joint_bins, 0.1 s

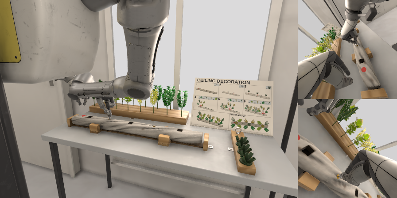R joints 49 -3 -76 70 8 -100 82, 583 94 60, -6 -34 -94, 99 -16 0, 0, tips 18 45 134, 19 54 135, 7 48 68, -11 47 60. L joints 38 50 -41 82 92 -64 -57, 646 304 85, 0 0 -100, -21 98 0, 1, tips 16 -38 135, 17 -63 136, 7 -47 80, -11 -44 72. Torso joints 890. Base. Camera -234 -334 397, 93 24 -27, 24 -97 0

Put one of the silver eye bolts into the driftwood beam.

130 129 125 128 131 129 131 1 128 128 128 128 128 128 128 128 128 128 128 128 128 128 128 128 128 128 128 3 128 128 128 128 128 128 128 128 128 128 128 128 128 128 128 128
